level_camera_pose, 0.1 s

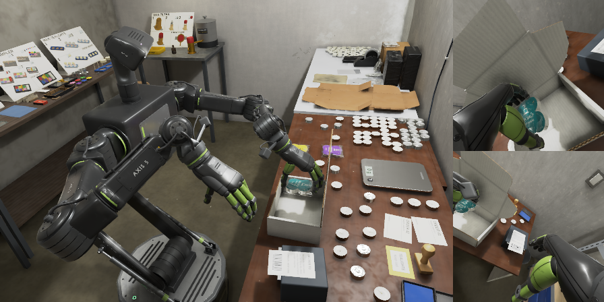R -35 522 580, 0 100 0, 92 0 -39, 96, tips 15 -12 123, 21 106 124, 4 106 125, -13 107 122, -28 104 102. L 181 648 786, 3 100 0, -94 3 34, 85, tips 14 6 124, 21 -93 125, 4 -95 126, -13 -91 121, -27 -92 108. Base. Camera 761, -4 54 84, 100 8 0
R491631395500600500592500461096t500500500i500500500m500500500r500500500l500500500 L545662447503600500406503534085t500500500i500500500m500500500r500500500l500500500 B500500500

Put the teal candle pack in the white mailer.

L544670442503600500406503534070t502488502i499510501m500501500r500501500
